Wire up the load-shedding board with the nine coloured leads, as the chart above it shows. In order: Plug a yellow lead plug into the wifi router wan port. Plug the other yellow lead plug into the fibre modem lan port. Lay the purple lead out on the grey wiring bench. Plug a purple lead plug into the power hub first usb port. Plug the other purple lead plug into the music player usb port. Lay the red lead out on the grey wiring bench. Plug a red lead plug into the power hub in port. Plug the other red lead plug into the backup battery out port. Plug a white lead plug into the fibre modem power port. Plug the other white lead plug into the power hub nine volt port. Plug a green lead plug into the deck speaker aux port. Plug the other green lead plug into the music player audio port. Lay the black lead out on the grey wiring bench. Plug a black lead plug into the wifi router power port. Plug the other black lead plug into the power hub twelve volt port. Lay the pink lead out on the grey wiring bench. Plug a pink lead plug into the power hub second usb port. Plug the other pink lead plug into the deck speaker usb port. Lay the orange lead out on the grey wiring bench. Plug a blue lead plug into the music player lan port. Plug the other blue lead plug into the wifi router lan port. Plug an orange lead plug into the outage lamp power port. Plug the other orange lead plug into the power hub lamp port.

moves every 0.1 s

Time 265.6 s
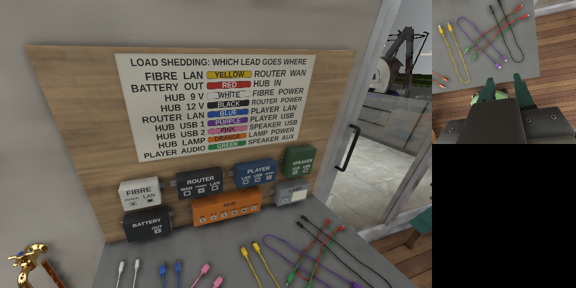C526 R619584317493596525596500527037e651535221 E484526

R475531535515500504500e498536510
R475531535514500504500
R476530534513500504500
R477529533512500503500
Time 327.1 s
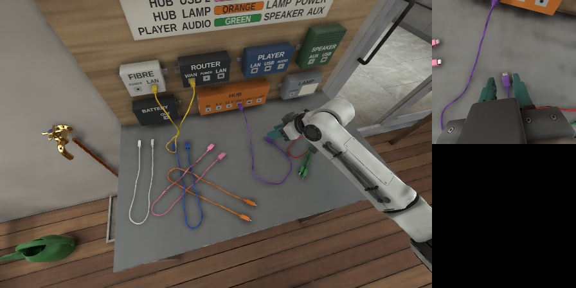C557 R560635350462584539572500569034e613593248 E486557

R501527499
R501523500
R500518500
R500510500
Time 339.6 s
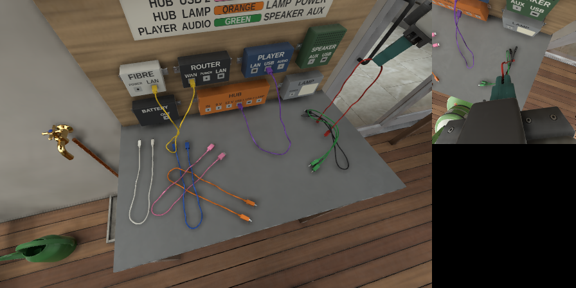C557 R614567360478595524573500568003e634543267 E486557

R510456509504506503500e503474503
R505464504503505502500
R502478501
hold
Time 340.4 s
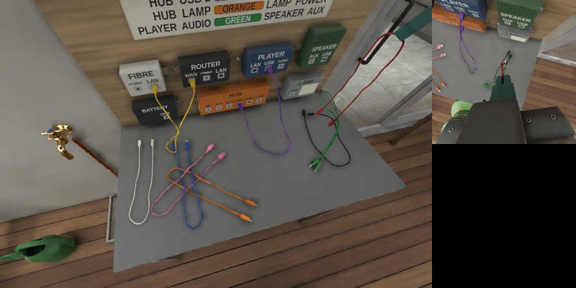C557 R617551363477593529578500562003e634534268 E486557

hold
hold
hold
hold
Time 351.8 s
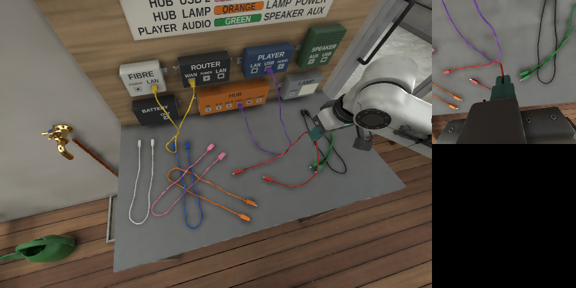C557 R582611328495598517596501528003e638557251 E486557

R526550506497502498500
R522548505497502498500
R519545505497502499500e494514497
R516540504e494512499
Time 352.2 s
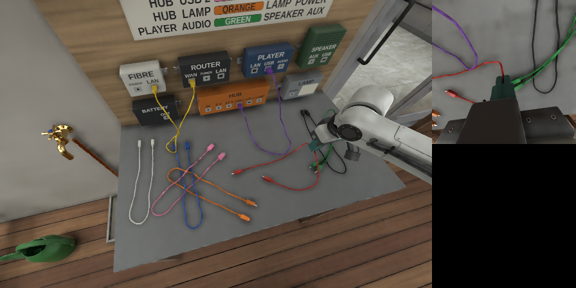C557 R591631330497599512597500525003e635565248 E486557

R512534503498501499500e494511500
R508530502e494511501
R505525501
R503520500499500500500
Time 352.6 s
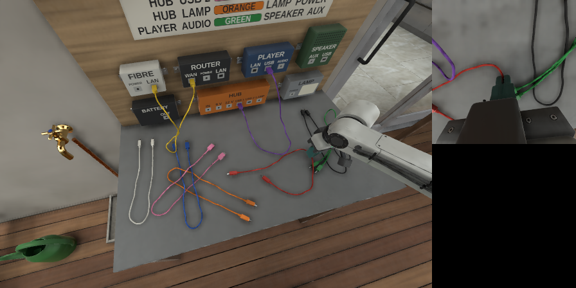C557 R594643331497599511597500524003e633569248 E486557

R502514500
R501510501
hold
hold
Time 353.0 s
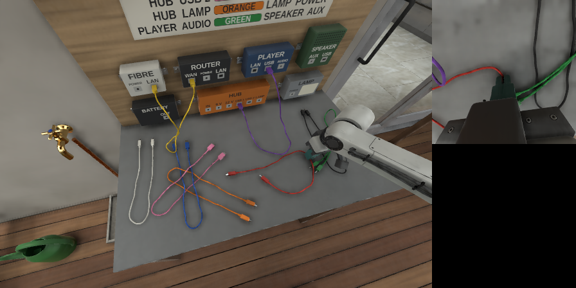C557 R594647331497599510597500524003e632571249 E486557

hold
hold
R500500500500500500515
hold
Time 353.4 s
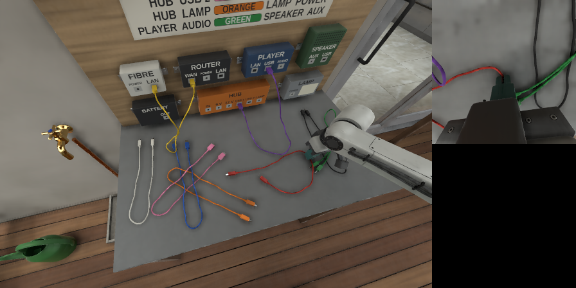C557 R595647331497599510597500524003e632571249 E486557

hold
hold
hold
hold
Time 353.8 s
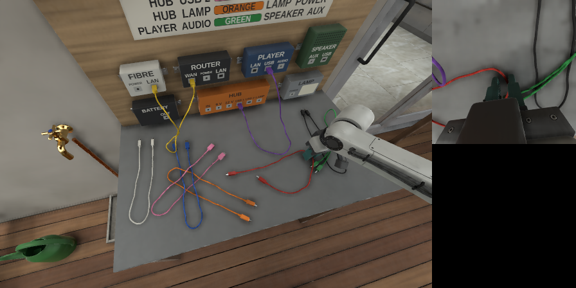C557 R594647331497599510597500524018e632571249 E486557

R500498499500500500522
R500493499
R500487500500500500518
R500482500
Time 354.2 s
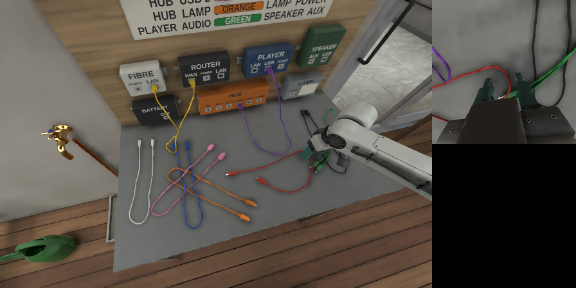C557 R594644331497599510597500524045e632570249 E486557

R500479500
R500473500
R500470500e507484503
R500480500
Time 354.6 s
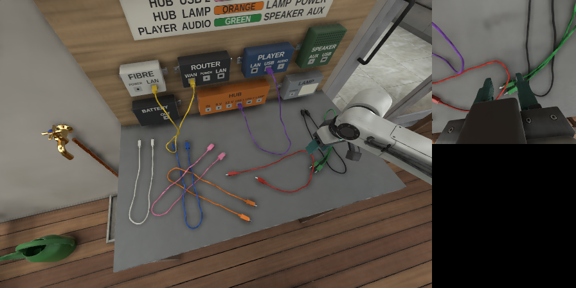C557 R594632331497599510597500524045e635566249 E486557

R499493500
hold
hold
R498499499500500500483
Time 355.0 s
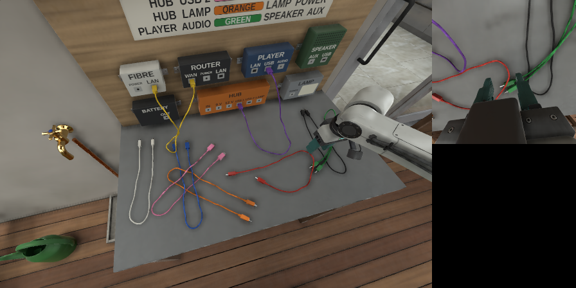C557 R594632331497599510597500524045e635565249 E486557

R485497496
R469495493
R456493490501496500500
R451492488503490501500e493504510
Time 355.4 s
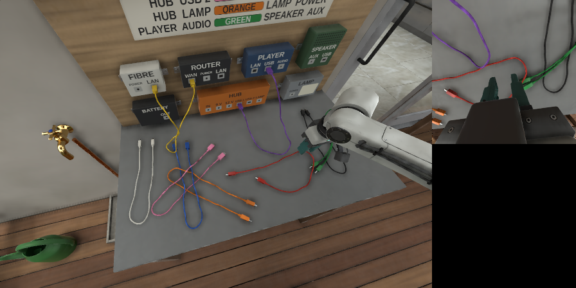C557 R580629328497599511596500528028e633567251 E486557

R452492488505483502500e496501507
R457493489507477503500e498500504
R462494491507474504500
R464496492507474505500
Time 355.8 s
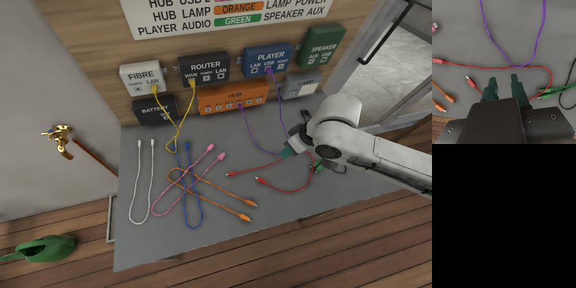C557 R563627324488598518582500558028e632567254 E486557

R467496493507474506500
R468496492506474507500
R469496492505474507500
R469497492504474507500
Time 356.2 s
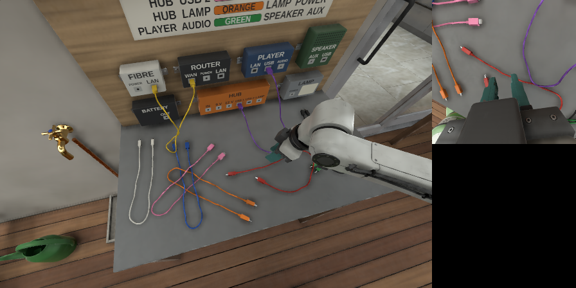C557 R549625321472594518554500584028e632567255 E486557

R469498492504474508500
R468498493503474508500
R467499492503474508500e494492517
R465500492502475508500
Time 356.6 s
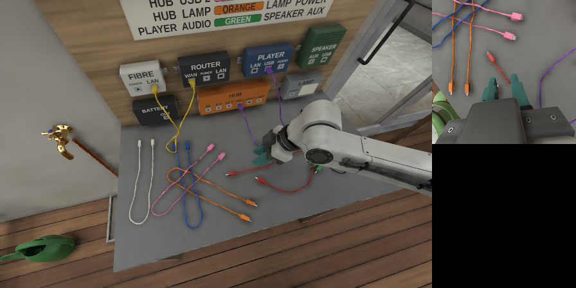C557 R537625318458590510523500597028e630564260 E486557

R463503491501475509500
R462506491500476508500
R470512493500482506500
R479516495500489504500
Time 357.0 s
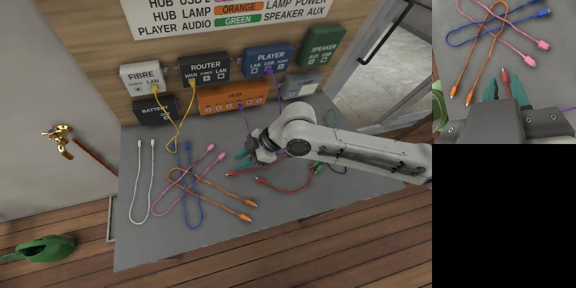C557 R522629314447585494489500599028e623565269 E486557

R490511497500495502500
R497504499
R500500500
hold
hold
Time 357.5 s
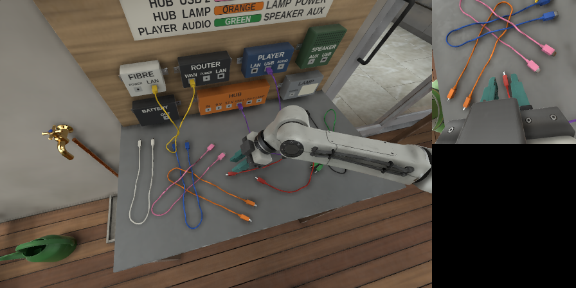C557 R520631314446584493486500599028e621567270 E486557

R501510499500499500500
R501520499500498500500
R500526499500498500500
R500527499500498500500
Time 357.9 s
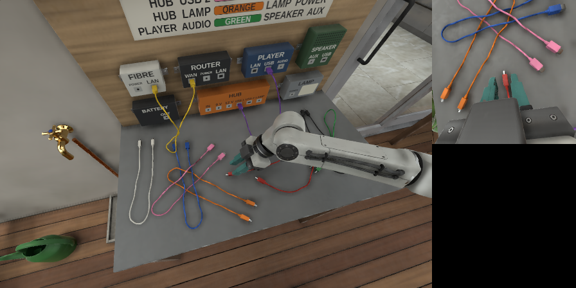C557 R520638314446584491484500599028e620570270 E486557

R500524499
R500518499
R500510500
hold
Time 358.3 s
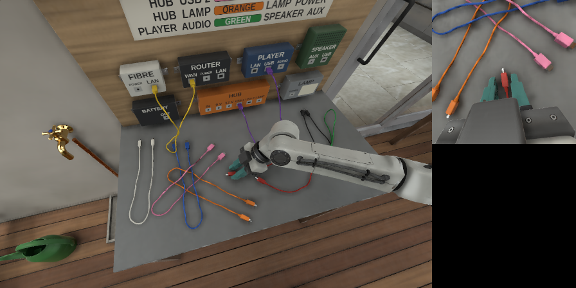C557 R520646313446584491483500599028e617573269 E486557

hold
R500499500500500500472
hold
hold
hold
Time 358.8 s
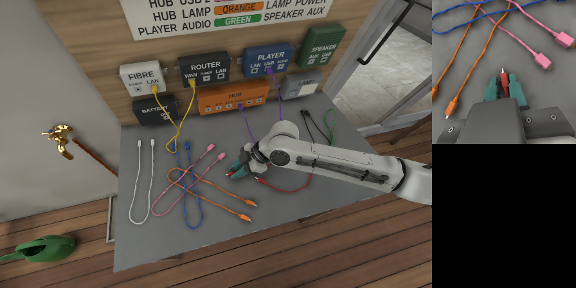C557 R520646313446584491483500599022e617573269 E486557

hold
hold
hold
hold
R499484500e504491504
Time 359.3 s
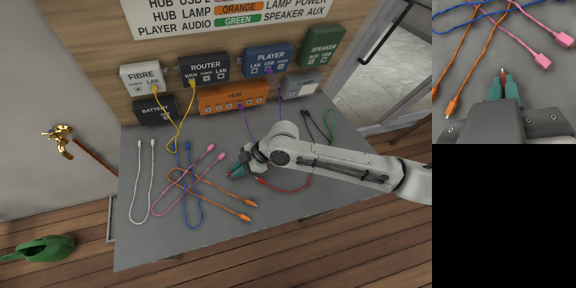C557 R520646313446584491483500599011e617573269 E486557

R498468502500503500500e508485504
R497460506500512500500
R495461510500521500500
R492466515500526500500
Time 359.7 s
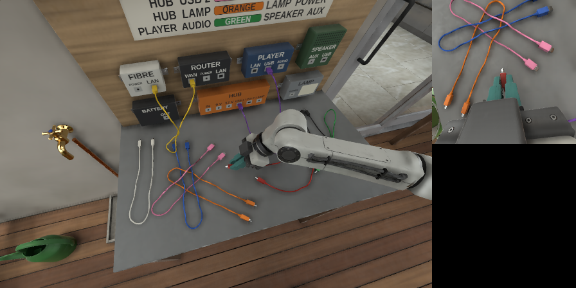C557 R518631316446584499499500600011e621570268 E486557

R490473519500527501500
R488482522500526501500
R488488525500526500500
R487494526500527500500
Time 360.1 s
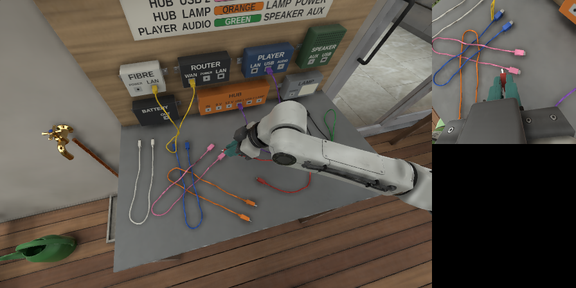C557 R514623325449584520536500593011e616577267 E486557

R488498526500527500500
R488499526501527500500
R488499526501527500500e468519508
R488500527500527500500
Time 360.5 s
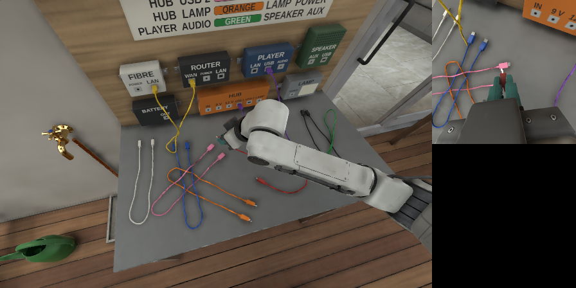C557 R509622336460584538569500572011e604586269 E486557

R489500529500527500500
R489499531501527499500
R489499534501526499500
R488501540501523500500e463494525
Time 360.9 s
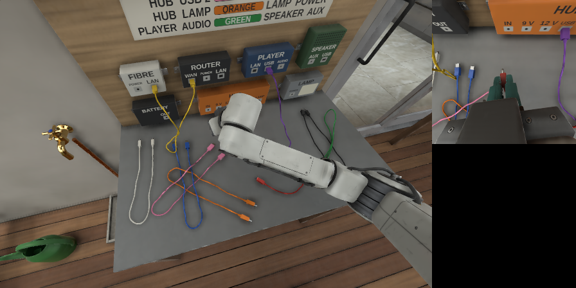C557 R504621349478584550591500540011e588590276 E486557

R488503545501518500500e466487527
R488509545500510500500e470485524
R489516541e475487518
R493521529e483494510
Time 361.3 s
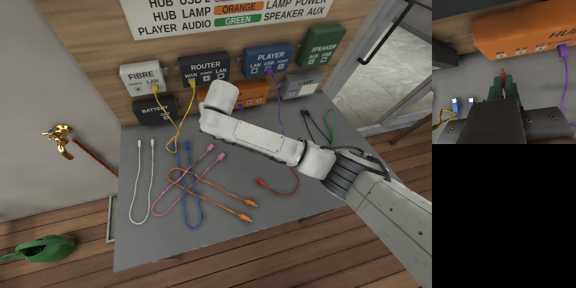C557 R500626367487584553597500524011e575584286 E486557

R496522516501500500500e489499503
R498514507e495501500
R500505502
hold
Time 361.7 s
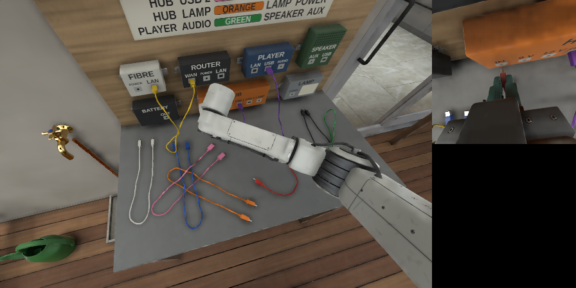C557 R499632371487584553597500524011e572584286 E486557

hold
hold
hold
hold
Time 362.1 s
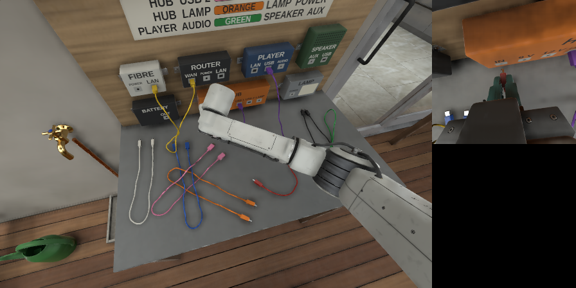C557 R499632371487584553597500524011e572584286 E486557

hold
hold
R499499503
R498499506
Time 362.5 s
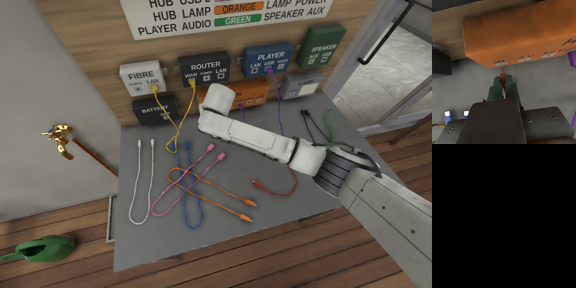C557 R499632371487584553597500524011e572584287 E486557

R498499507
R499500506
R499500506
R498499507
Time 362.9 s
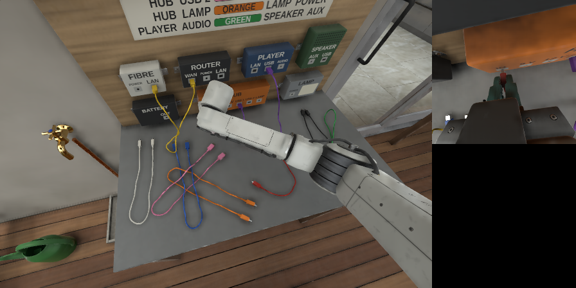C557 R498632374487584553597500524011e570583288 E486557

R498499508
R498499509
R498500510
R498500510
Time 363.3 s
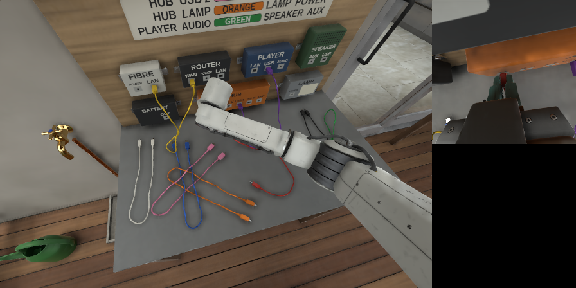C557 R497632376488585552597500524011e569582289 E486557

R498499509
hold
hold
hold
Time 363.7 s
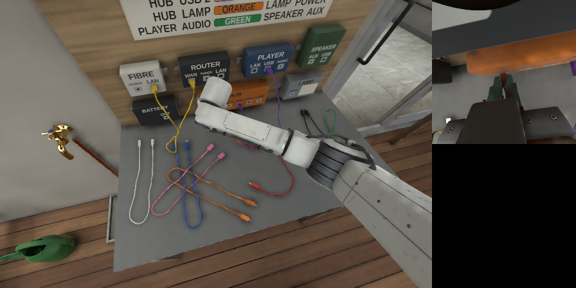C557 R497632376488585551597500524011e568581290 E486557

hold
hold
R499500504
R500499500
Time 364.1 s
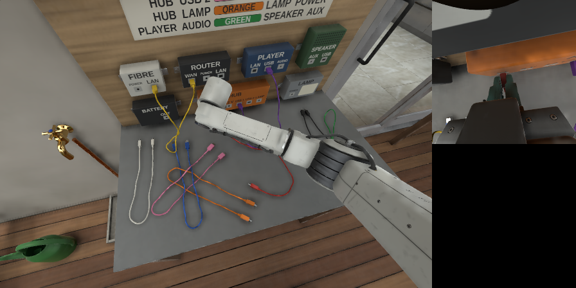C557 R497632376488585552597500524011e568581289 E486557

R500499499
R500499499
hold
hold
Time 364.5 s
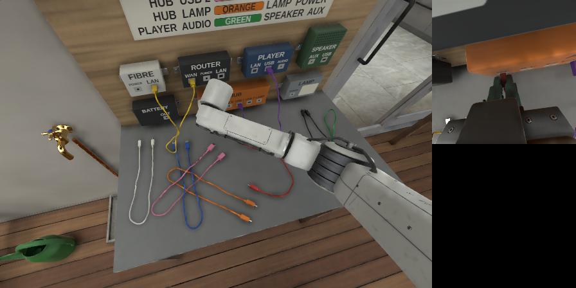C557 R498632376487584553597500524011e569582289 E486557

R500499499500500500515
hold
hold
hold
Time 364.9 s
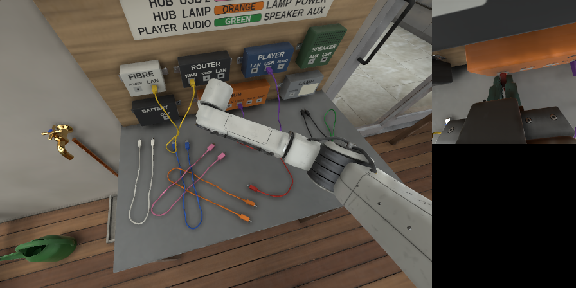C557 R497632376487584553597500524011e569582289 E486557

hold
hold
hold
hold
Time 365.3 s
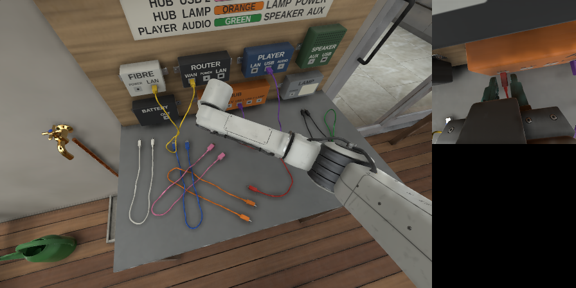C557 R497631376487584553597500524026e569582288 E486557

hold
hold
R501498499500500500503
R503488491
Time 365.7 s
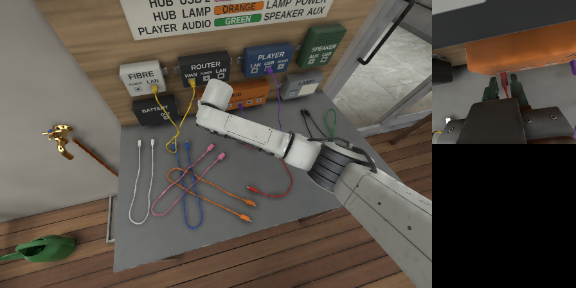C557 R498631376487584553597500524026e569582288 E486557

R505478481e517501496
R507472470500498500500e524504492
R510473461500496500500e527508487
R512479455500492500500e530511481
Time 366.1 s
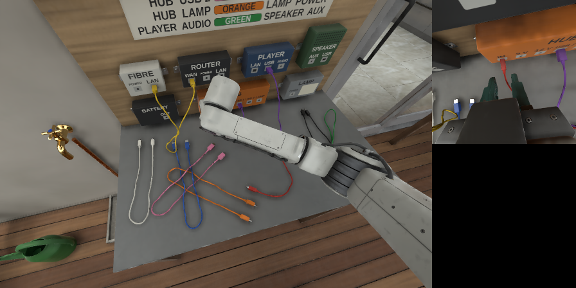C557 R501621364485583553596500526029e578584285 E486557

R514485452499488500500e533512476
R518491452499485500500e536512472
R521495452499483500500e538510469
R524498453499482499500e540506468
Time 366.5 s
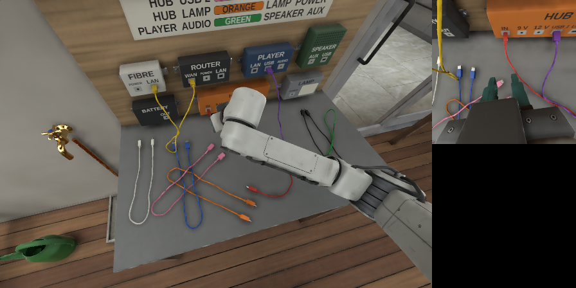C557 R508616344475583549589500545029e593589273 E486557

R525500455500482499500e540502467
R526501457499481500500
R526502458499481500500
R527503458499481500500
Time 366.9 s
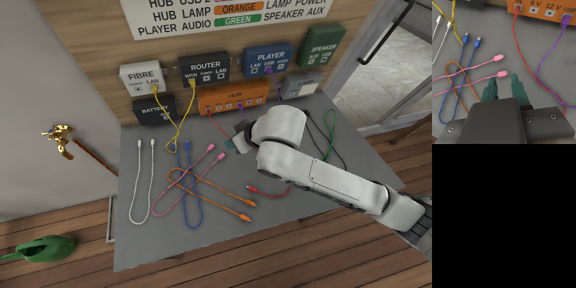C557 R518616326463583541574500567029e610589259 E486557

R528505458499481500500
R529508457499482500500e542479464
R529512457499482499500e540476463
R527518461499484499500e532478464
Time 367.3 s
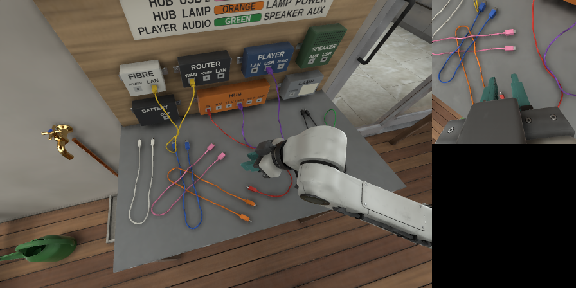C557 R530619309454584530555500584029e626582243 E486557

R522524467499487500500e523483467
R514526478499491500500
R508524488500495500500
R503515496500498500500
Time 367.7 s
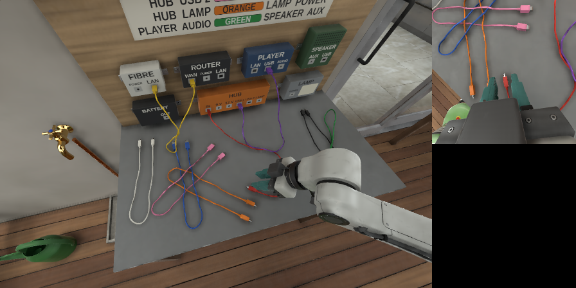C557 R536629299451584524543500590029e633578232 E486557

hold
hold
hold
R500510499500500500497
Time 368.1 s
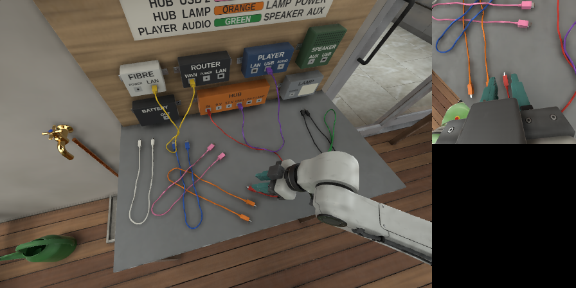C557 R537631299451584523542500591029e632578232 E486557

R500520498
R500526498
R500527499
R500524500
